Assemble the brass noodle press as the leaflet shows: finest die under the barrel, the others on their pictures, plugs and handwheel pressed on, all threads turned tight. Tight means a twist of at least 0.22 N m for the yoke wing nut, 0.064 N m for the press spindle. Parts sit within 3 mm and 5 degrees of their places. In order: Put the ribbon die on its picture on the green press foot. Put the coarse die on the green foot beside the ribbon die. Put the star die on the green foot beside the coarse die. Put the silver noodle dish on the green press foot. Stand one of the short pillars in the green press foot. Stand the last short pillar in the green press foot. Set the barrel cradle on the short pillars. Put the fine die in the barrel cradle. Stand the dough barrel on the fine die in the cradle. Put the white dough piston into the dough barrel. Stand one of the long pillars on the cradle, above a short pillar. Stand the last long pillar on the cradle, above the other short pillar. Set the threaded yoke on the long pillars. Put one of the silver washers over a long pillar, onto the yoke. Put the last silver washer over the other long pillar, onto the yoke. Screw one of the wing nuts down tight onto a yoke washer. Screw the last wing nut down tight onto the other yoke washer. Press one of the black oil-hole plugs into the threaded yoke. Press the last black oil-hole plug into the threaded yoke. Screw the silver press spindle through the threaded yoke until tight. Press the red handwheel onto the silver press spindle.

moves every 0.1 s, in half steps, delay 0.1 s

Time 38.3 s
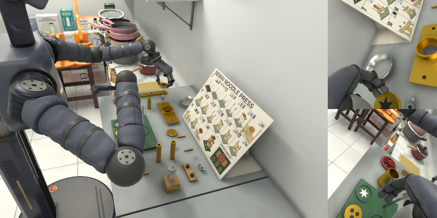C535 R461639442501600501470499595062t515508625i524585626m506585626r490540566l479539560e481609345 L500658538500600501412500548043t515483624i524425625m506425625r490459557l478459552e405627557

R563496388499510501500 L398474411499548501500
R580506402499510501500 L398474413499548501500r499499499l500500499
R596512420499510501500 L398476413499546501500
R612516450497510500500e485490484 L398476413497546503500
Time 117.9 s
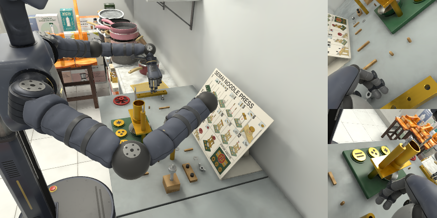C535 R514650421500600500425500566033t514523624i524571625m506571625r490540566l479539559e484607350 L485670546500600501467499594040t515480624i523425625m506426625r490459566l479461560e403620561

hold
hold
R500518500500502500500
R500538500
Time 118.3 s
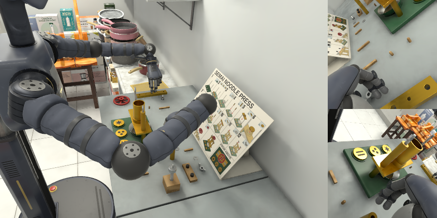C535 R514651421500600500425500566033t514523624i524571625m506571625r490540566l479539559e483607350 L485670546500600501467499594040t515480624i523425625m506426625r490459566l479461560e403620561

R499544499
R499536499
R500520500
hold
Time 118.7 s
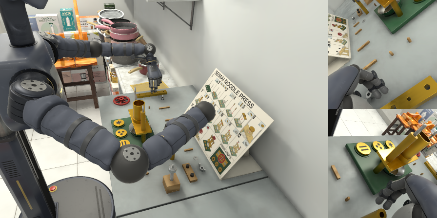C535 R514659421500600500425500567033t514523624i524571625m506571625r490540566l479539559e483611350 L485670546500600501467499594040t515480624i523425625m506426625r490459566l479461560e403620561

hold
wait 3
R500498497
hold
hold
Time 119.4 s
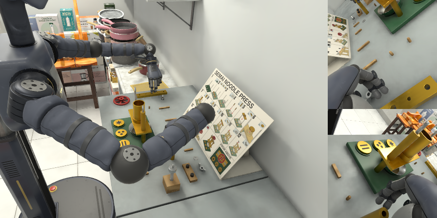C535 R514660421500600500425500567033t514523624i524571625m506571625r490540566l479539559e483611350 L485670546500600501467499594040t515480624i523425625m506426625r490459566l479461560e403620561

hold
Rt501504500i500495500m500495500
hold
Rt500504500i500495500m501495500
Rt500503500i500495500m501495500
Rt500503500i500495500m500495500
